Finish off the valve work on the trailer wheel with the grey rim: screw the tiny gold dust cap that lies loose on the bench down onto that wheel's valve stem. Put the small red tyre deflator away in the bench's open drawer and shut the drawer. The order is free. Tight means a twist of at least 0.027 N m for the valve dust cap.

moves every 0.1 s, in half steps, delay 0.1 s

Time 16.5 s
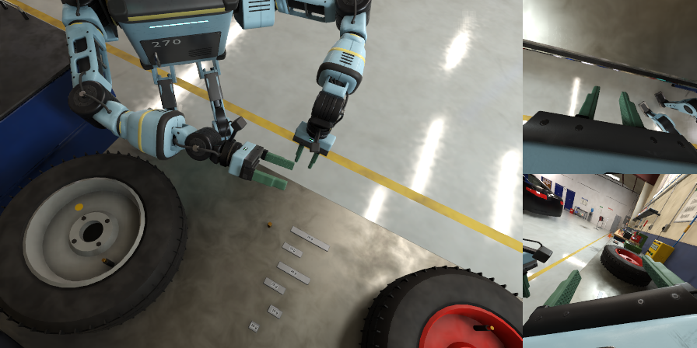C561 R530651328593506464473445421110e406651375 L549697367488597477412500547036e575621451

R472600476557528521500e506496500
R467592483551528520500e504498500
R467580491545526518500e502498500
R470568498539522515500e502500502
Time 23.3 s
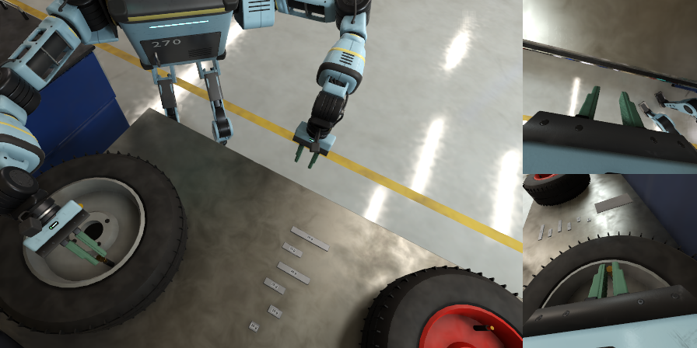C561 R428669283566562457446500416011e356644374 L549697367488597477412500547036e575622451

R500510500
hold
hold
R500502498502520500500
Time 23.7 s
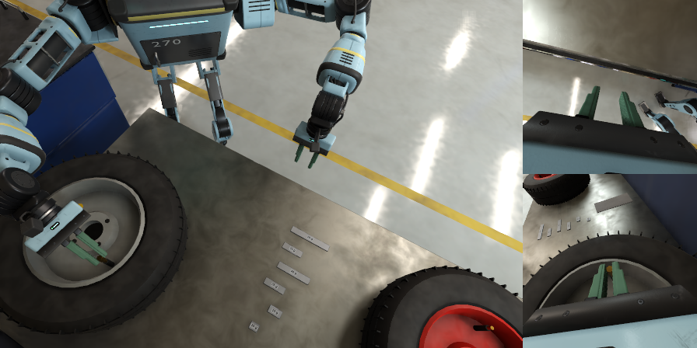C561 R428670283566561457446500416011e356645375 L549697367488597477412500547036e575621451

R500500498502538500500
R500500500500546500500
R500500500502548500500e490492503
R500500500502550498500e506512498
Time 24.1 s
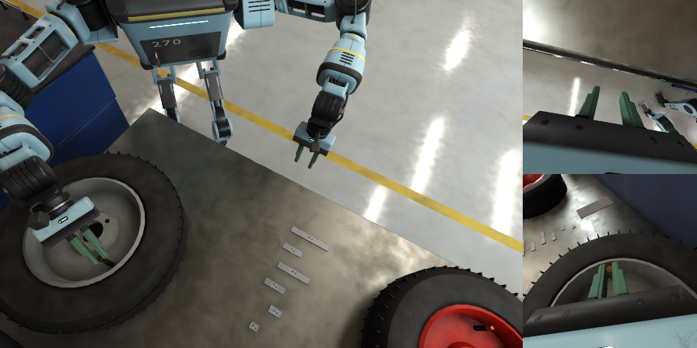C561 R428670282551562440425499434011e352643376 L549697367488597477412500547036e575622451

R500500500502558498500
R500502500502562498500
R500502500500564498500
R500502500500564498500
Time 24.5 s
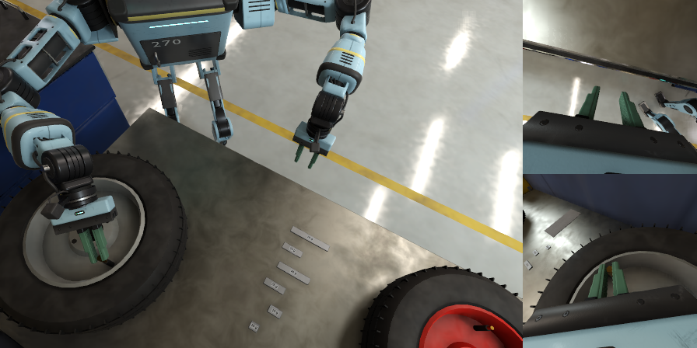C561 R427670282520562424404499473011e356644375 L549697367488597477412500547036e575621451

R500502500502564498500
R500502500502564498500
R500502500502564498500
R498504500502562498500
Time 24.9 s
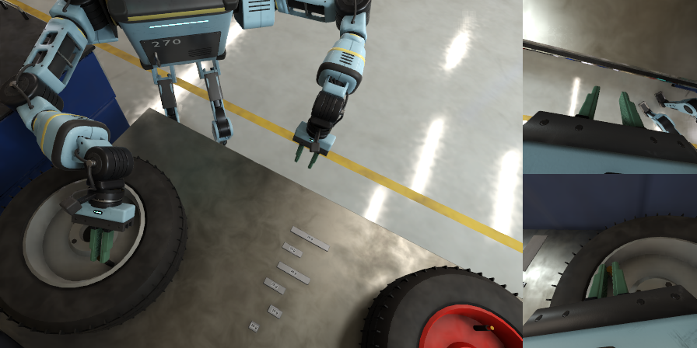C561 R426670282483561423402499521011e372644371 L549697367488597477412500547036e575621451

R498504500500558498500
R500504500500554498500
R500504500502540498500
R500504498502528498500
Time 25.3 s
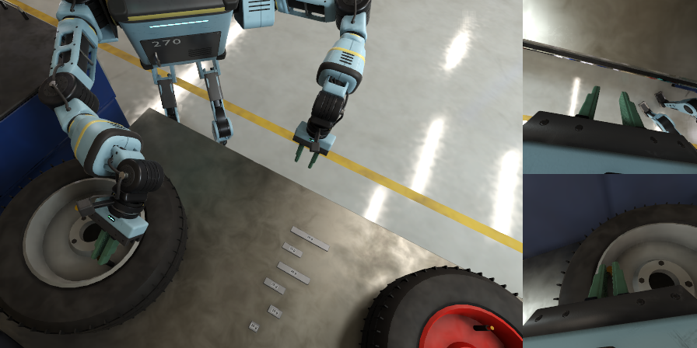C561 R426670282453561436419499559011e395642371 L549697367488597477412500547036e575621451

R500504498500522498500
R500504500500520498500
R500504500500512498500
hold
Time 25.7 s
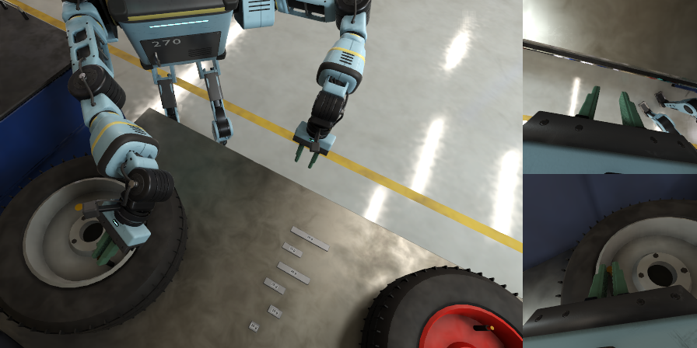C561 R426670282443561445430500572011e412639375 L549697367488597477412500547036e575621451

R500504500502500498500
hold
hold
R500504500500500500514
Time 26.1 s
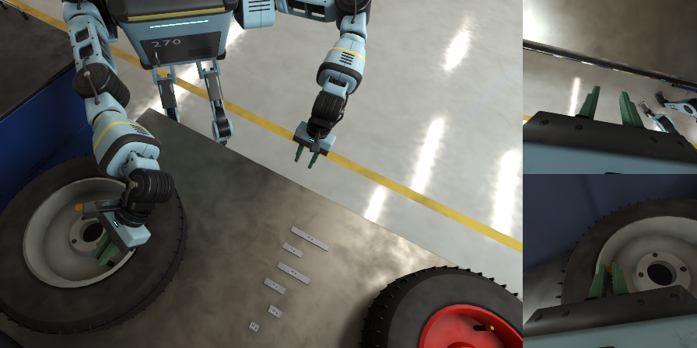C561 R426670282443561445431500572011e414638377 L549697367488597477412500547036e575621451

hold
hold
hold
hold
R502500498500492500500
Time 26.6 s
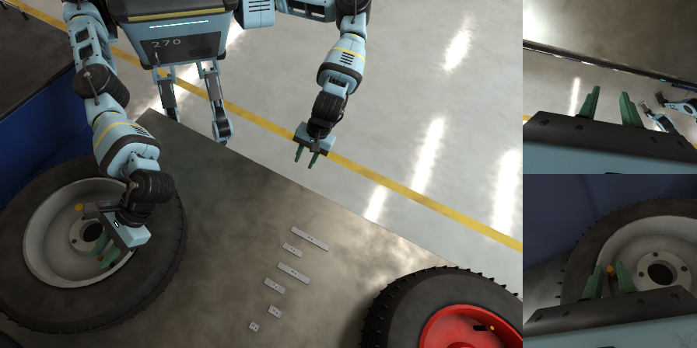C561 R426670282443561445431500572025e414638376 L549697367488597477412500547036e575621451

R502498498500484500500
R498500500502480500500
R500500500502478500500e431506484
R502500500500468500500
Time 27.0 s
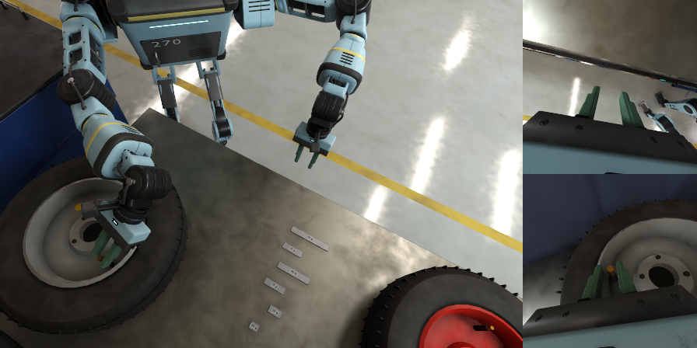C561 R426670282448561440424499565025e403641373 L549697367488597477412500547036e575621451

R502498498500456500500
R498500498500446498500
R500500500500438498500
R502500500500434500500e391508507
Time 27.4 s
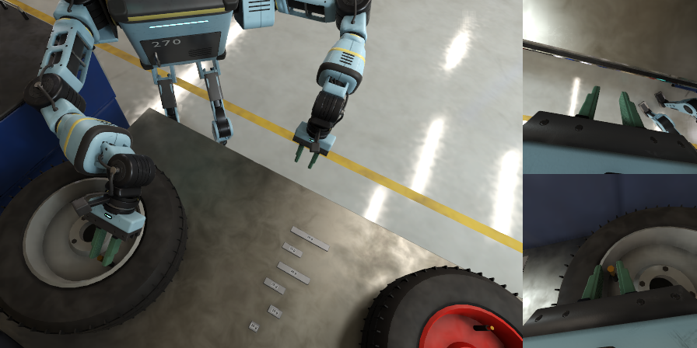C561 R427670282469561427408500539025e384643370 L549697367488597477412500547036e575621451

R504500500500432500500
R504498498500432500500
R502498498500432500500
R502500500500432500500
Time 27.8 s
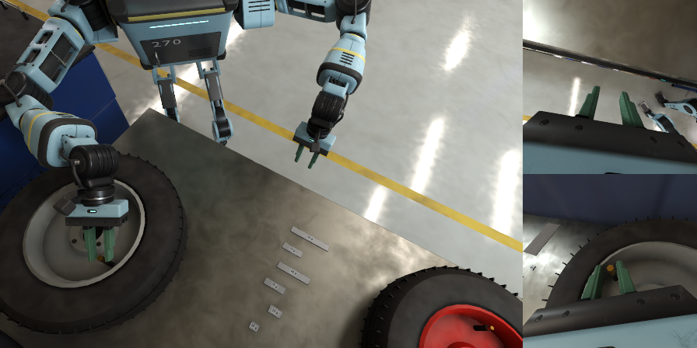C561 R427670282507562422400499491025e363645373 L549697367488597477412500547036e575622451

R502498500500436498500e455496514
R500498498500440498500
R500496496498444500500
R500500498498446500500
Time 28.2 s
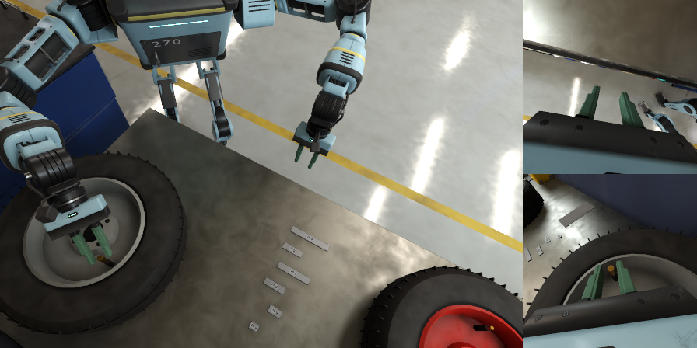C561 R428670282542562434416500446025e353645376 L549697367488597477412500547036e575621451

R500498498500446500500
R500500500500450500500
R504498502498460500484
R502500502
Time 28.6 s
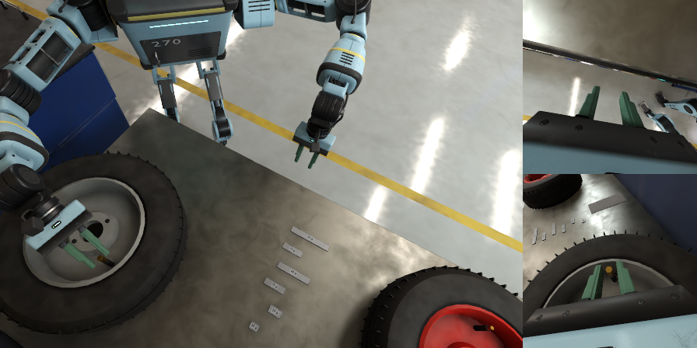C561 R428670282564562456443500418025e357647375 L549697367488597477412500547036e574621451

R500500500500494500500
hold
R500500498500508500500
R500500498500526500500
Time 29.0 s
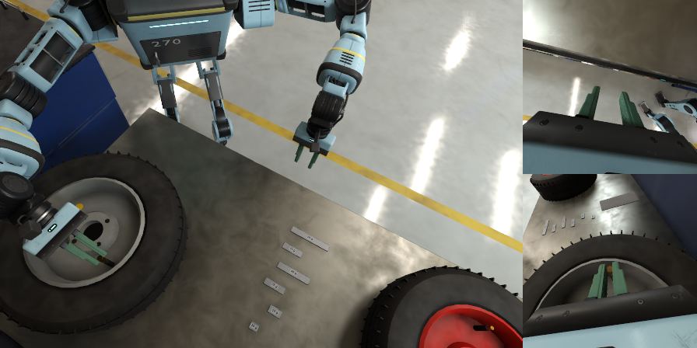C561 R428670283569562462451500413011e359647374 L549697367488597477412500547036e574621451

R500500498500540500500
R500502498500548500500
R500502498500552498500e484500505
R500502500500554498500e502518500
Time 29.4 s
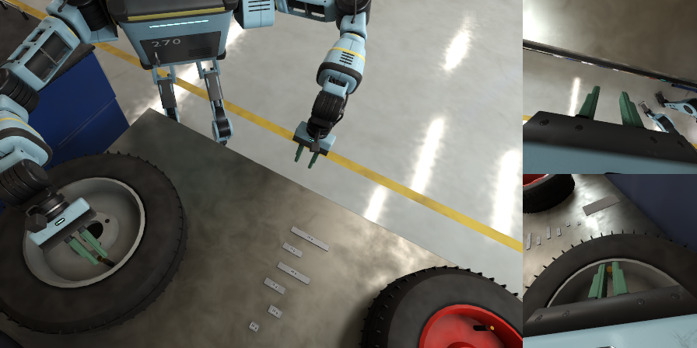C561 R428670282555562445430499428011e353646376 L549697367488597477412500547036e575621451

R500502500502556498500
R500502500502558498500
R500502500502560498500
R500502500502560498500
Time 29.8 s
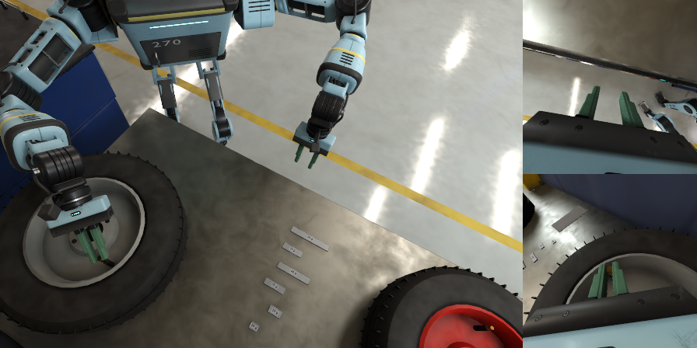C561 R427670282528562426407499464011e356648375 L549697367488597477412500547036e575622451

R500502500500558498500
R500504500500558498500
R498504500502558498500
R498504500502558498500
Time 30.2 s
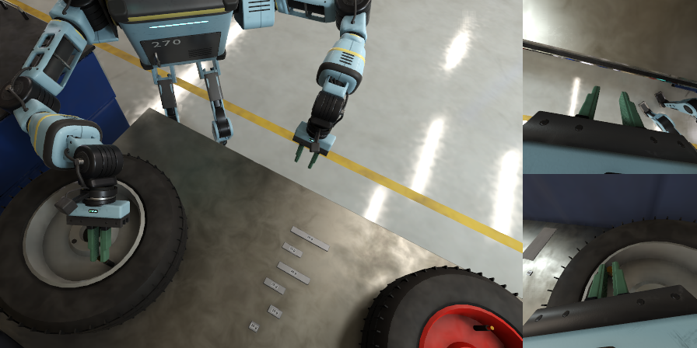C561 R427670282493561421400499508011e369648372 L549697367488597477412500547036e575622451

R498504500502558498500e597480496
R498504500502556498500
R498504500502552498500
R500504500500542498500
